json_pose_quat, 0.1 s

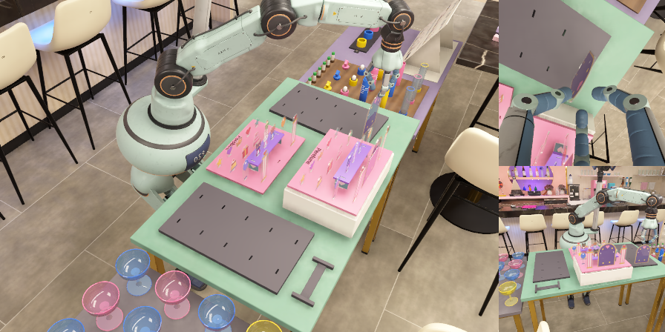R 538 335 185, 1 0 -100, 100 -9 1, 32, tips 0 -24 146, 20 12 147, -21 12 146. Base. Camera 779 -956 1019, -35 63 -69, 87 50 1
{"arm": {"position": [0.538, 0.335, 0.185], "rotation": [0.002, 0.739, 0.674, 0.002], "gripper": 0.032, "thumb": [0.000, -0.024, 0.146], "index": [0.020, 0.012, 0.147], "middle": [-0.021, 0.012, 0.146]}, "base": [0.000, 0.000, 0.000]}

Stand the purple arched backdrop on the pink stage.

{"arm": {"position": [0.538, 0.334, 0.183], "rotation": [0.002, 0.739, 0.674, 0.003], "gripper": 0.026, "thumb": [0.000, -0.020, 0.146], "index": [0.016, 0.009, 0.147], "middle": [-0.017, 0.010, 0.146]}}
